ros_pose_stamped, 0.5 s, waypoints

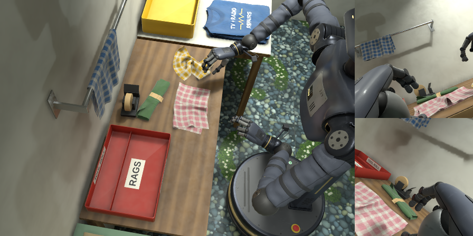R 475 -301 887, 49 37 -79, 73 31 61, 46, tips 14 17 124, 24 77 126, 7 77 126, -10 40 66, -21 40 59. L 342 -46 849, 76 -45 -46, -50 4 -87, 47, tips 15 -16 124, 23 -78 125, 6 -78 125, -10 -40 66, -21 -39 60. Base. Camera 554 766 2099, 3 -54 -84, -99 -11 3
right_pose: {position: {x: 0.4752, y: -0.3011, z: 0.8868}, orientation: {x: 0.501, y: 0.802, z: 0.303, w: 0.119}}
right_gripper: {position: 0.0458}
right_thumb: {thumb_x: 0.0144, thumb_y: 0.0166, thumb_z: 0.1242}
right_index: {index_x: 0.0238, index_y: 0.0773, index_z: 0.1257}
right_middle: {middle_x: 0.0066, middle_y: 0.0774, middle_z: 0.1256}
right_ring: {ring_x: -0.0098, ring_y: 0.0398, ring_z: 0.0663}
right_little: {little_x: -0.0214, little_y: 0.0395, little_z: 0.0591}
left_pose: {position: {x: 0.3422, y: -0.0461, z: 0.8490}, orientation: {x: -0.503, y: 0.690, z: -0.478, w: 0.205}}
left_gripper: {position: 0.0470}
left_thumb: {thumb_x: 0.0153, thumb_y: -0.0158, thumb_z: 0.1242}
left_index: {index_x: 0.0233, index_y: -0.0776, index_z: 0.1253}
left_middle: {middle_x: 0.0063, middle_y: -0.0779, middle_z: 0.1253}
left_ring: {ring_x: -0.0101, ring_y: -0.0399, ring_z: 0.0663}
left_little: {little_x: -0.0210, little_y: -0.0389, little_z: 0.0597}
base: {forward: 0.0000, left: 0.0000, turn_left: 0.000}

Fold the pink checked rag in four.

right_pose: {position: {x: 0.5193, y: -0.2626, z: 0.8786}, orientation: {x: 0.449, y: 0.873, z: 0.181, w: 0.059}}
right_gripper: {position: 0.0461}
right_thumb: {thumb_x: 0.0145, thumb_y: 0.0164, thumb_z: 0.1242}
right_index: {index_x: 0.0237, index_y: 0.0771, index_z: 0.1257}
right_middle: {middle_x: 0.0066, middle_y: 0.0771, middle_z: 0.1255}
right_ring: {ring_x: -0.0098, ring_y: 0.0399, ring_z: 0.0665}
right_little: {little_x: -0.0212, little_y: 0.0395, little_z: 0.0592}
left_thumb: {thumb_x: 0.0153, thumb_y: -0.0161, thumb_z: 0.1242}
left_index: {index_x: 0.0234, index_y: -0.0782, index_z: 0.1252}
left_middle: {middle_x: 0.0064, middle_y: -0.0780, middle_z: 0.1253}
left_ring: {ring_x: -0.0102, ring_y: -0.0399, ring_z: 0.0665}
left_little: {little_x: -0.0207, little_y: -0.0390, little_z: 0.0598}
